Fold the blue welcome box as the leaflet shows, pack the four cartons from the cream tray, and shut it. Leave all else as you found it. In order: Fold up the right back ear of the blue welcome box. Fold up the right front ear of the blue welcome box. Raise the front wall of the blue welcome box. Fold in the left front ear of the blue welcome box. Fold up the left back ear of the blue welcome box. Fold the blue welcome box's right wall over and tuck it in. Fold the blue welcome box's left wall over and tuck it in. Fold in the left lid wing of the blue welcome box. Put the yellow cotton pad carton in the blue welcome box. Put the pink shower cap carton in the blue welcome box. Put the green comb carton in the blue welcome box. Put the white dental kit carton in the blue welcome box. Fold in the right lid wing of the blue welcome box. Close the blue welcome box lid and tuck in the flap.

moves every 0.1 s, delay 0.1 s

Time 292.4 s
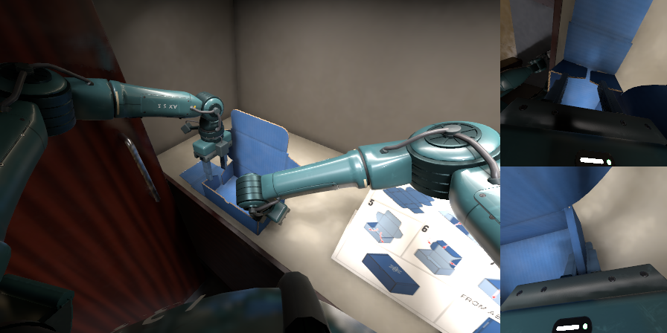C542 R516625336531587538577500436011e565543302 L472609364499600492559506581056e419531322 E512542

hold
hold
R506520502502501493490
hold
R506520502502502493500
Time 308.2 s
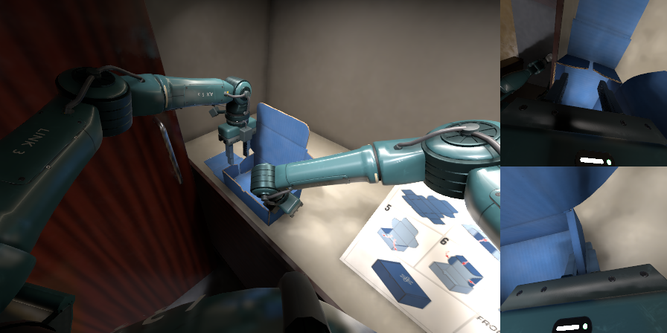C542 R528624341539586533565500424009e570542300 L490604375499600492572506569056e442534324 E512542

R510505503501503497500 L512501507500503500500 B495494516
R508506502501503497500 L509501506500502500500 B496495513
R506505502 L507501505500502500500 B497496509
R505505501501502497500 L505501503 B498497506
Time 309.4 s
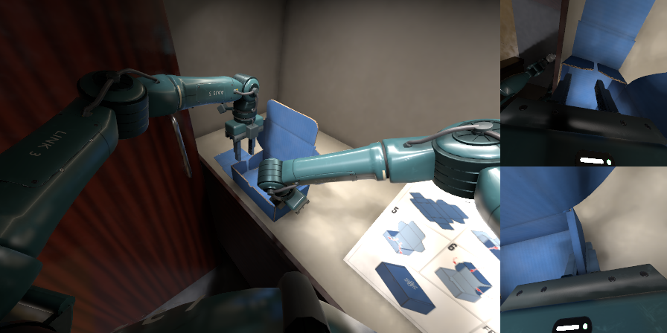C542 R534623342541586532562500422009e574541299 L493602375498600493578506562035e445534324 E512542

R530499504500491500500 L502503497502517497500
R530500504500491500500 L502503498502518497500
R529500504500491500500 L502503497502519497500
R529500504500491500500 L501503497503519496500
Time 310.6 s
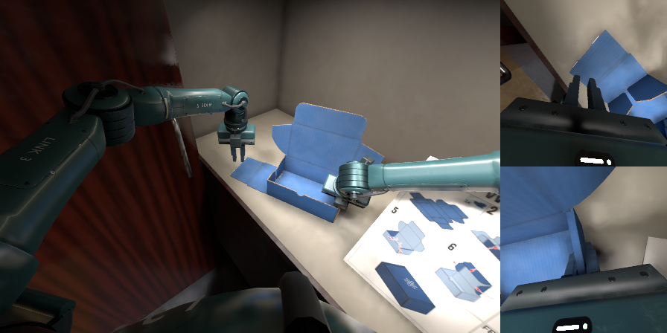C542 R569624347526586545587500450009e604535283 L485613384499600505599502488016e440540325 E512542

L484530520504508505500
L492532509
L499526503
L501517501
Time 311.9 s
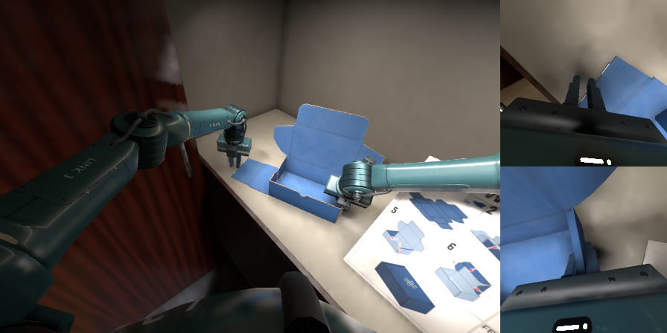C542 R569625347525587543587500451009e605535284 L484626391495599509598507480014e450550324 E512542

L506488498
L507485497499501499500
L509482496499502498500
L511480495499503496500
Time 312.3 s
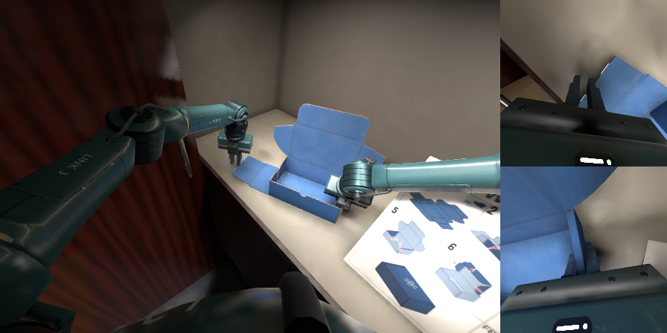C542 R570624347525587543587500451009e605535283 L485621390495599509598507479014e448546324 E512542

L515481492499505494500
L519484490498506493500
L523493488498506492500
L526502486498506492500
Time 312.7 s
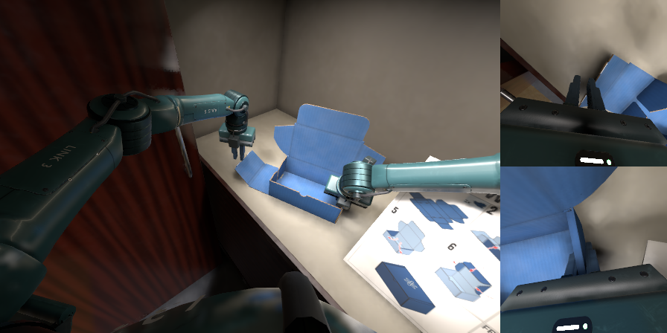C542 R570625347525587543587500451009e605535284 L490613388502600509596500473013e444542325 E512542

L528509484498507492500e497502499
L524511487500506493500
L514506492501503495500
hold
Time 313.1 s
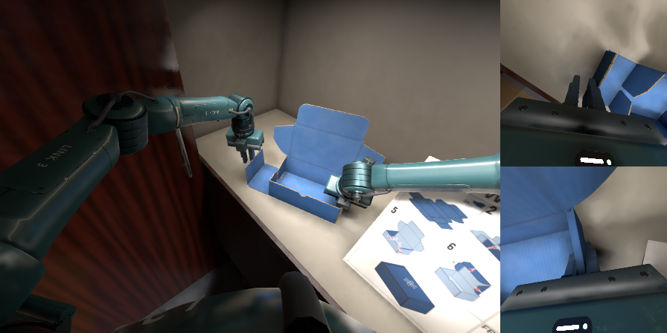C542 R569625347525587543587500451009e605535284 L499615382513599508593490465015e442543325 E512542

hold
hold
hold
L501501500
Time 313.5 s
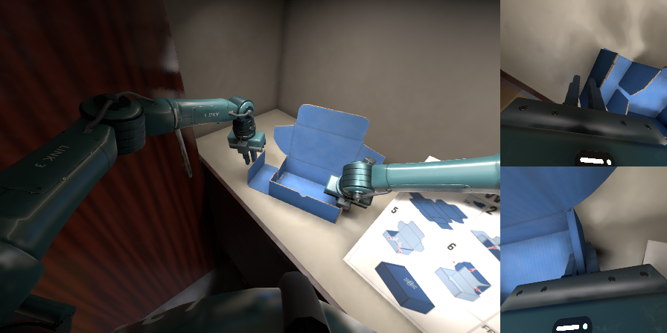C542 R569625347525587543587500451009e605535284 L500616382514599508593489464015e442543325 E512542

hold
hold
L505492498501503496540
L510483496502505492540
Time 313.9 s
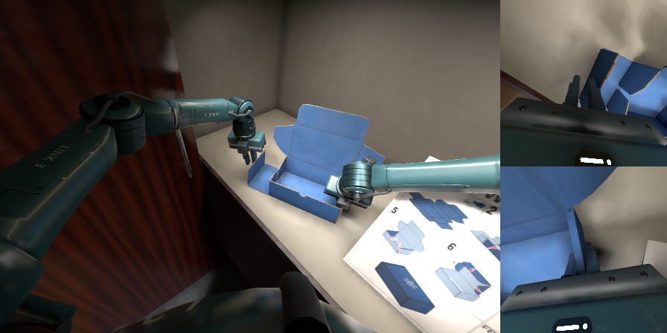C542 R569625347525587543587500451009e605535283 L500615381516598508592488463019e440543325 E512542

L513479495504507489540
L515482494504507488540
L517486494505507488533
L519490495505507489500
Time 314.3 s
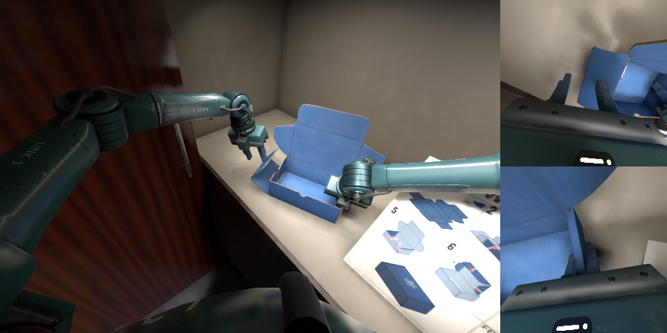C542 R569625347525587543587500451009e605535284 L506607379533594512585476453055e432541324 E512542

L521495496505507491500
L522498497505506492500
L523502497505505493500
L524505496505505493500
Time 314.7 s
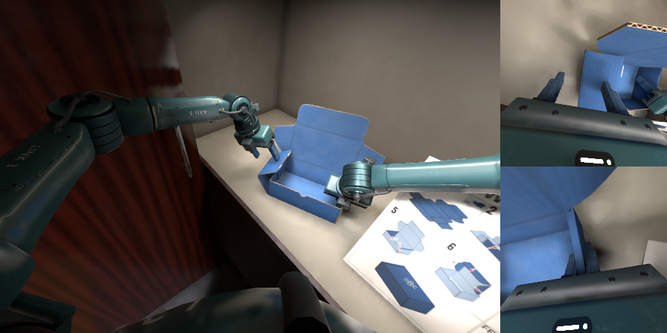C542 R569625347525587543587500451009e605535284 L515605377546588515577470443069e432543324 E512542

L524507494505503495500
L521507494505501497500
L513506497503500498500
hold
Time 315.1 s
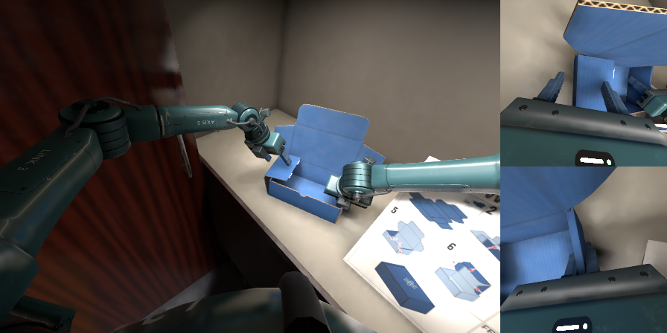C542 R569625347525587543587500451009e605535284 L523607374551584519573469439070e434546324 E512542

hold
L500501501
hold
L501501501500500501460
L503502500501500500500
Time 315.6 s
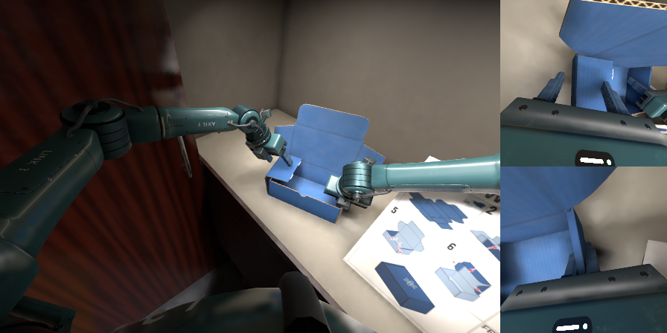C542 R569625347525587543587500451009e605535284 L524607374551584519573469439070e434546324 E512542

L505502498
L506502496e504494501
L506501497501500500500e504494501
L505501497e501500500
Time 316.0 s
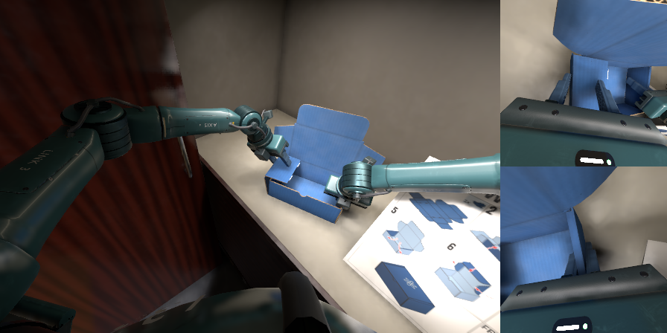C542 R569625347525587543587500451009e605535284 L525608373552583520573470439038e435544324 E512542

L502503499501499501500e501499500
L501509501504496505500
L501515502509494508500
L502517503511492510500
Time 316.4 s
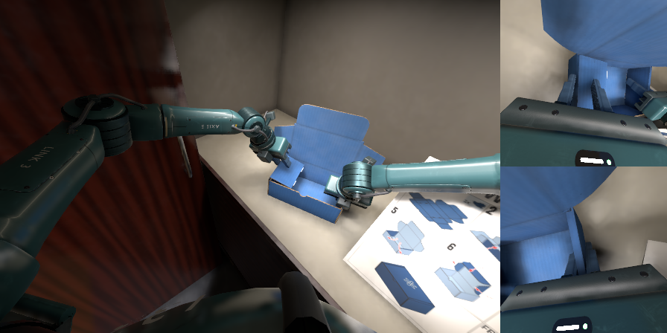C542 R569625347525587543587500451009e605535284 L527609373547584526576476440030e438542325 E512542

L501518503510492511500
L501519503509492511500
L500520503507492510500
L498519504504495506500
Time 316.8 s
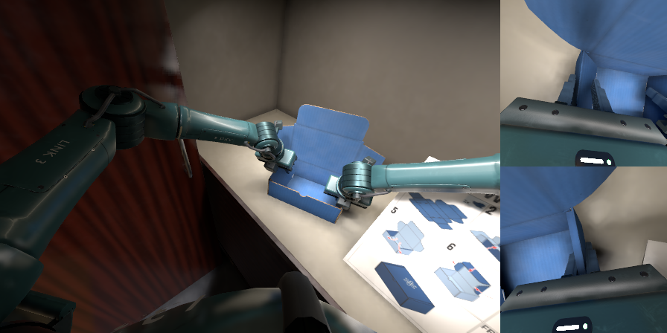C542 R569625347525587543587500451009e605535284 L527616373531585543585496447030e447540325 E512542

L496517504
L494516504
L494516504
L494512504
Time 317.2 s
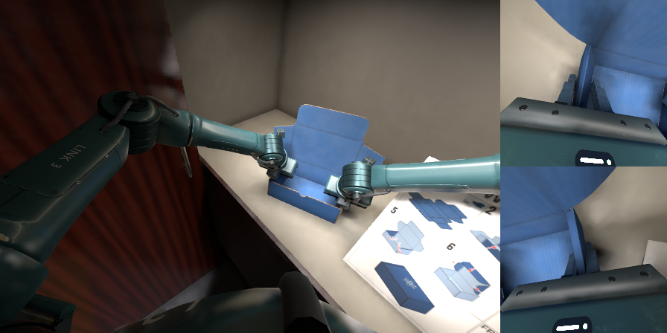C542 R569625347525587543587500451009e605535284 L526622374528585546586499449030e448543325 E512542

L495509503
L495509503
hold
L496508503500500501470
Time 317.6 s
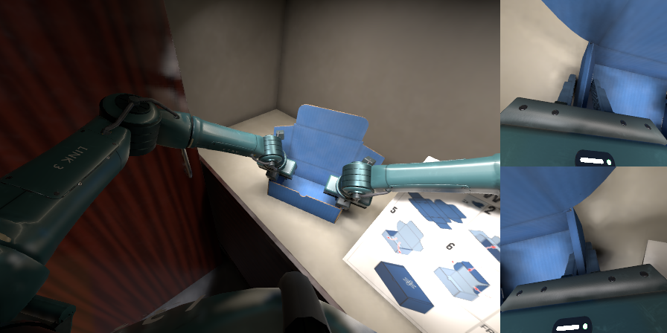C542 R569625348524587543587500451009e604535284 L526622375527585546586500450030e448543325 E512542

L496506504501499501500
L497503505502499502500
hold
hold
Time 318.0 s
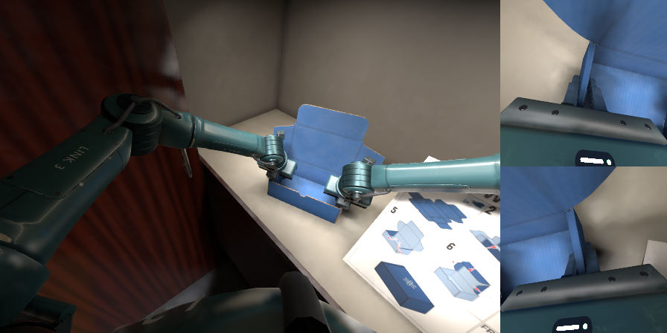C542 R569625347525587543587500451009e605535284 L525622375524585546587502451013e449543325 E512542

hold
hold
hold
L501502503
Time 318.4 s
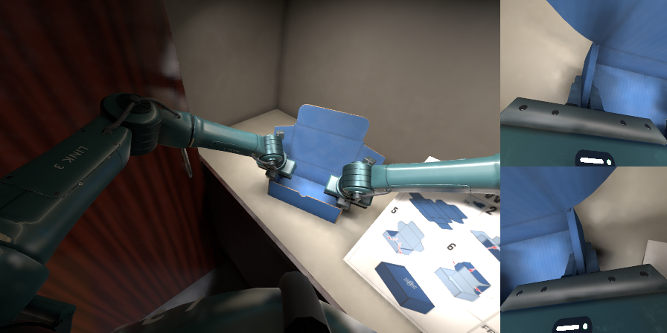C542 R570625347525587543587500451009e605535284 L525622375525585546587501450009e449543325 E512542

hold
hold
hold
hold
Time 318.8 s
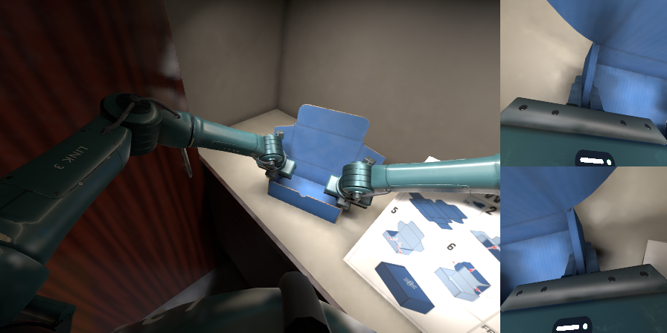C542 R570625347525587543587500451009e605535284 L525622375525585546587501450009e449543325 E512542

hold
hold
L500506503
L499510503502498501500
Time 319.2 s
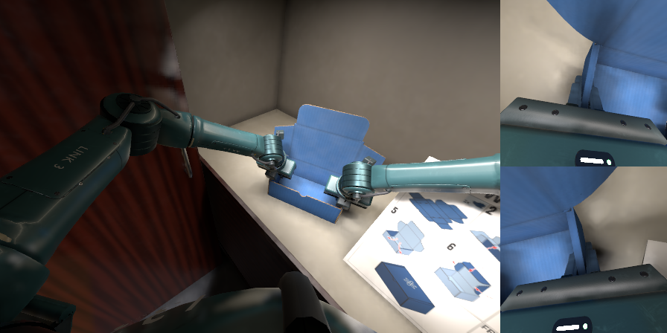C542 R570625347525587543587500450009e605535284 L525622375525585546586501450009e449543325 E512542

L498513504
L497517504502498502500
L496521504
L495525505502498503500
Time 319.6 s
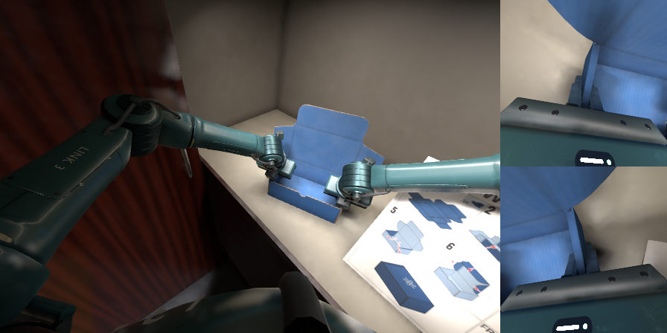C542 R570625348525587543587500450009e605536284 L525622376525585546587502450009e449544325 E512542

hold
L495525504
hold
hold
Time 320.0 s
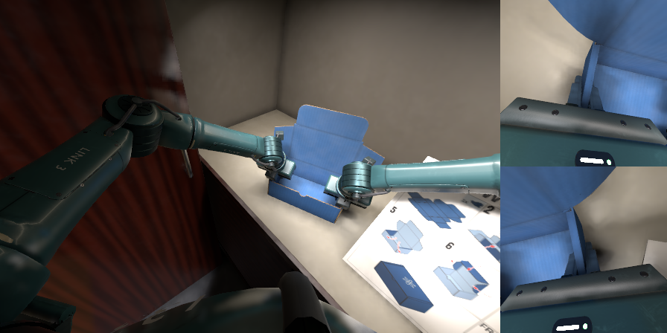C542 R570625348525587543587500450009e605536285 L525623376525585547587502450009e449544326 E512542

hold
hold
hold
hold
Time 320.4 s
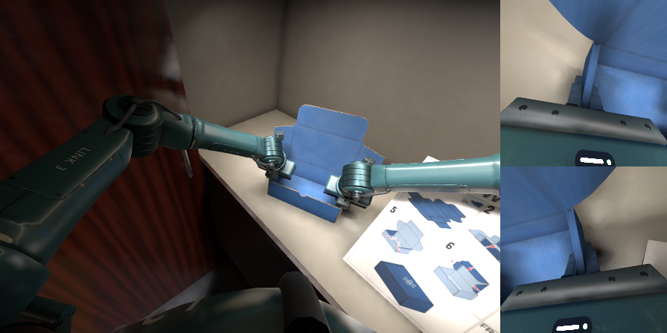C542 R570625348525587543587500450009e605536285 L525623376525585547587502450009e449544326 E512542

hold
hold
hold
hold
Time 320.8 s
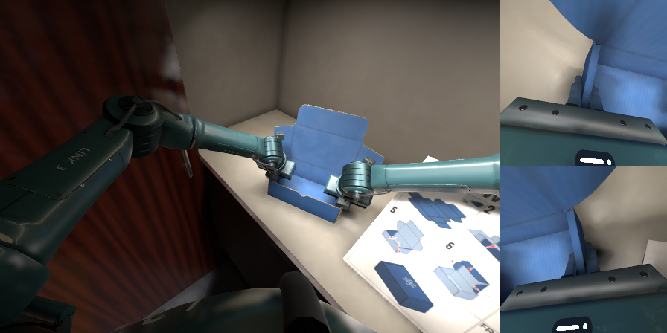C542 R570625348525587543587500450009e605536285 L525623376525585547587502450009e449544326 E512542

hold
hold
L495523504501498502504
L495525504
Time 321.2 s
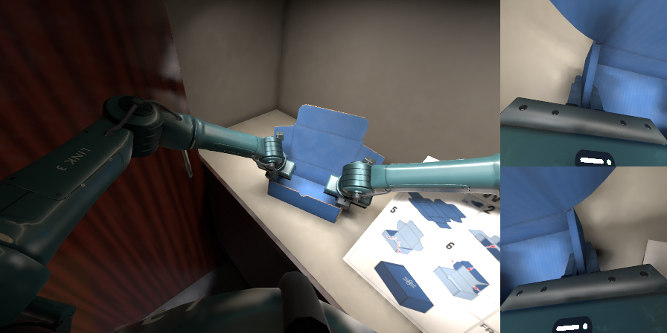C542 R570625348525587543587500450009e605536285 L525623376525585547587502450009e449544326 E512542

L495527503
hold
hold
hold
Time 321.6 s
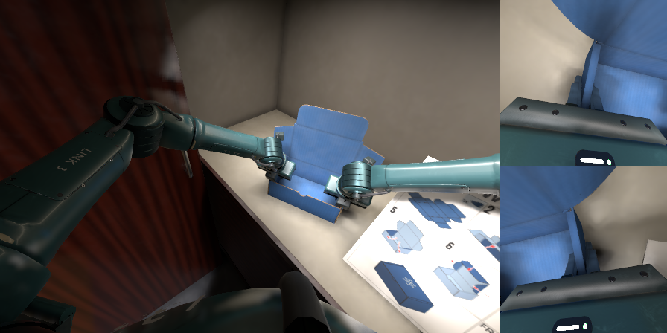C542 R570625348525587544587500450009e605536285 L525623376525585547587502450010e449544326 E512542

L495526503502498502506
hold
L495526503502498502500
hold
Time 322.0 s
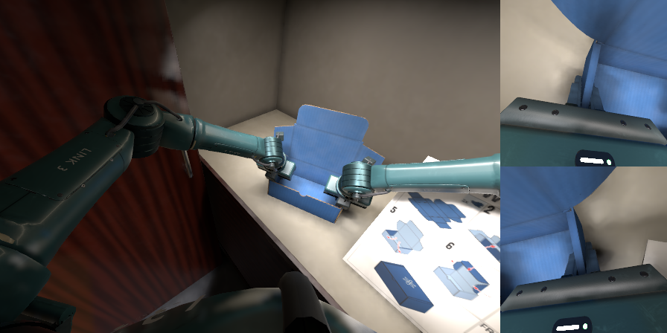C542 R570625348525587543587500450009e605536285 L525624376524585546587502450010e449544326 E512542

hold
hold
L495526504502498502508
hold
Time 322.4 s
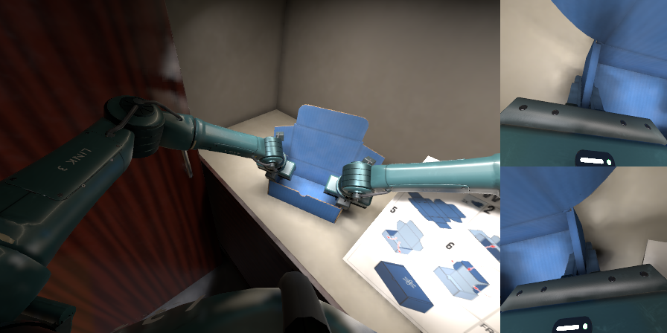C542 R570625348525587543587500450009e605536285 L525624376524585546587503450010e450544325 E512542

hold
hold
hold
hold
L500514503501499499518
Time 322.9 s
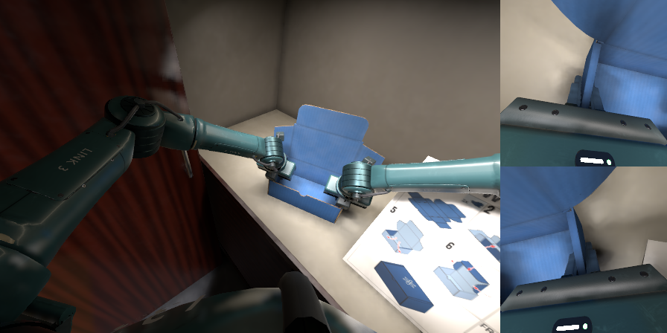C542 R570625348525587544587500450009e605536285 L525624376524586546587503450010e450544325 E512542

L503503501500501497500
L503492501
L500481499
R500505500 L495469491
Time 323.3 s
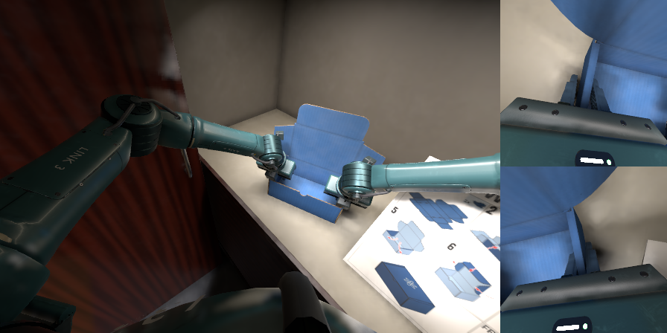C542 R569625347525587543587500451009e605535283 L525621374526586544586500449028e447541325 E512542

R501503500 L490463484
Re502506499 L489461481
L489464481
R501503500 L493478488
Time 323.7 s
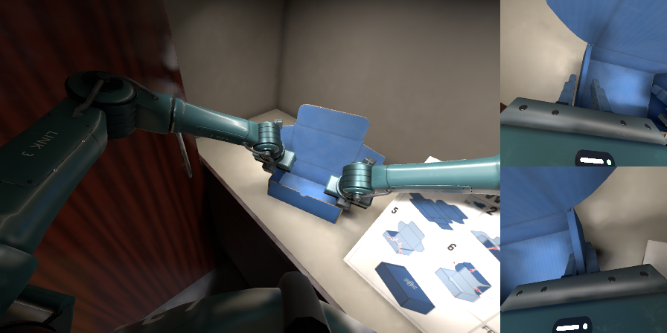C542 R569625347525586544587500451009e605537283 L521607367526585546586501449028e438531324 E512542

L497493495
hold
hold
R498503500501498499500 L492500501493496499472
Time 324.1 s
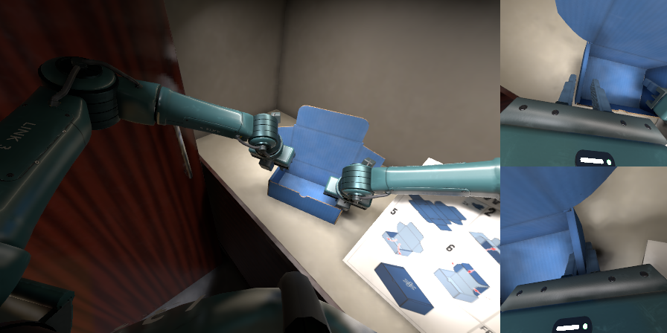C542 R569625347525586544587500451009e605537283 L520603365526585546586501450028e437530324 E512542

R496503501501495499500 L484499502487492498500
R493503501501492499500 L478499500485489497500
R491503500501491499500 L475499496485488497500
R490503500501491499500 L475498493485488497500
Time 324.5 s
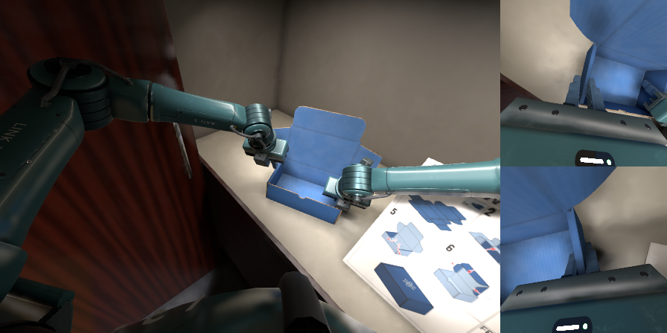C542 R567625348521586546591500458009e606537283 L513603365524591534592490461005e430530323 E512542

R490504500500491500500 L475498491485488497500
R489504501500491500500 L475499491486488496500
R489503501501491499500 L474499491486488496500
R490503501501492499500 L475498493485489495500
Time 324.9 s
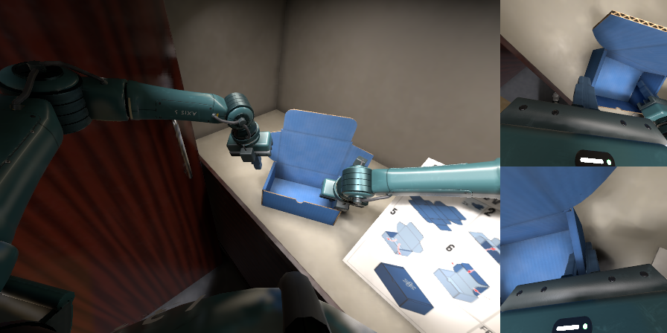C542 R563625348515586548596500470009e605536283 L502602361525595518596479481000e421531321 E512542

R492503500501494500500 L477497498484490494500
R495505500501496500500 L481497508483492494500
R497507500 L486496520484495494500
R499509500 L494496536489497496500
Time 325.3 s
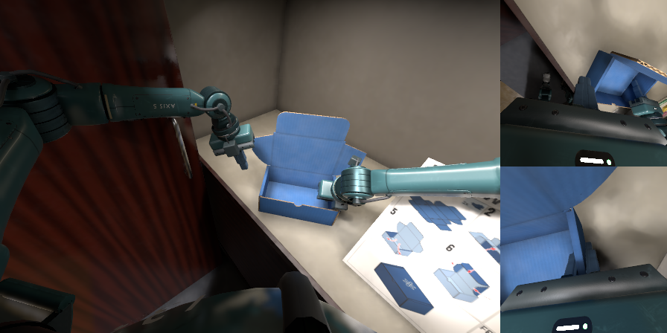C542 R561625348511586549598500479009e605536283 L493600363532595499595468501000e416536320 E512542

R500511500 L502498548494499498500
L511498549497500499500
L518499540
L526500519
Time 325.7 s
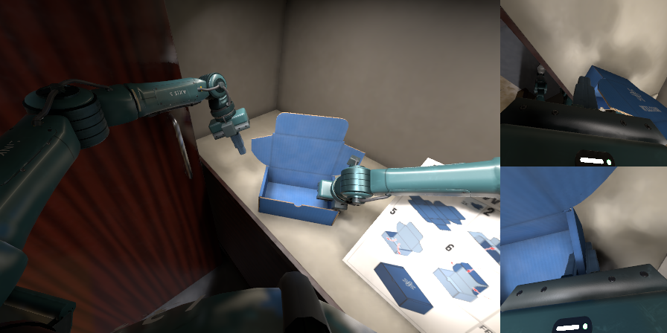C542 R561626348511587549598500479009e605536284 L494599379535593491594465505000e430539324 E512542

L529501498
L518500483503501501500
L503500475505503501500e467488496
L495500471508505500500e460485495
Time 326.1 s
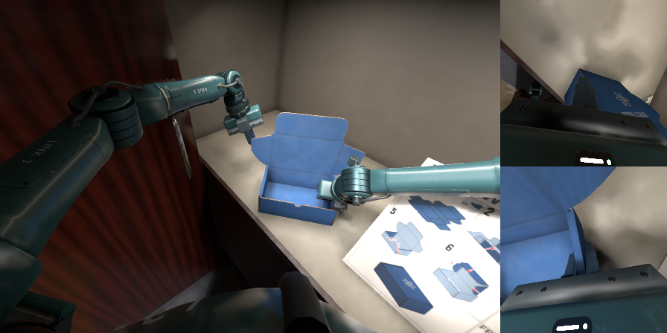C542 R560626348511587549598500479009e605536284 L503598378534594493594466503000e434538325 E512542

L496499471511508500500
L501496472514509501500
L507493474516509503500
L514491479516508504500
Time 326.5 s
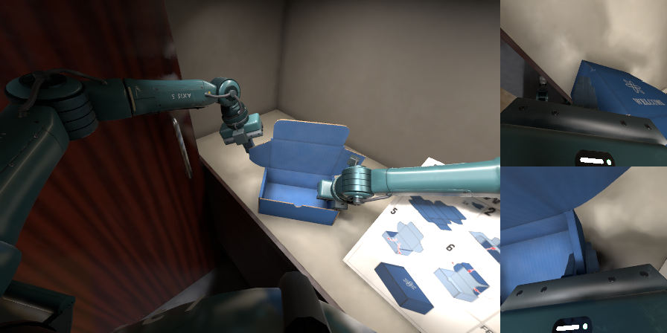C542 R560625348508586550598501481009e606536283 L502597366533594507594468487000e422531321 E512542

L519490484517506504500
L523491488518504504500
L525491492517503504500
L528492499516500504500
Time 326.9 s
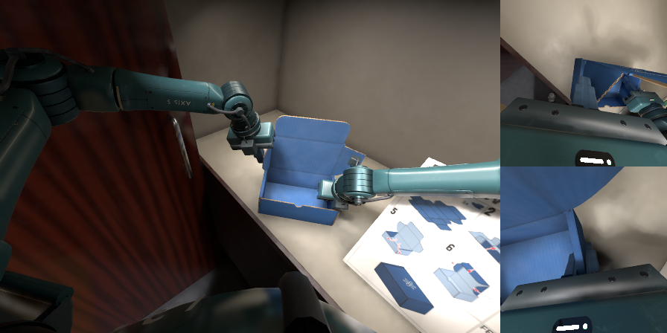C542 R560625348508587549598502481009e606536283 L510593360529591529594479473000e426524321 E512542

L530494506514498503500
L531497512511498503500
L529499518508498503500
L523501521506498502500
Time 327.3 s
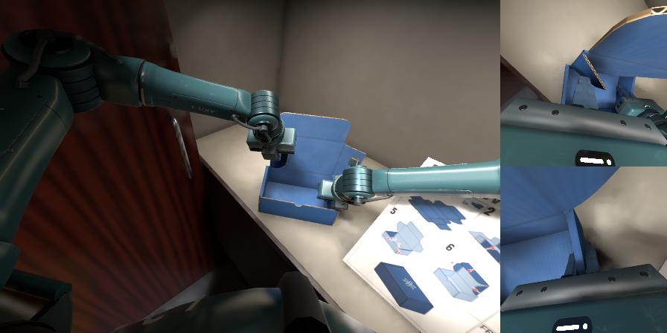C542 R561625348510587549598501479009e605536283 L521591363523586546595490472000e440522323 E512542

L517503521504499501500
L508502514
L503501507
R500511500502501499500
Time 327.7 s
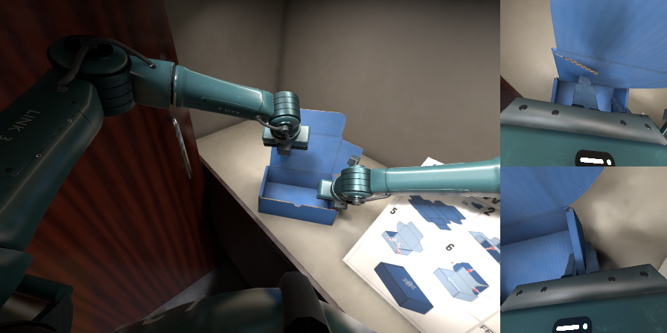C542 R560625348510587549598500479009e605536284 L527591369521584550596492473000e446523323 E512542

hold
hold
hold
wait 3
R500511500 L499501500
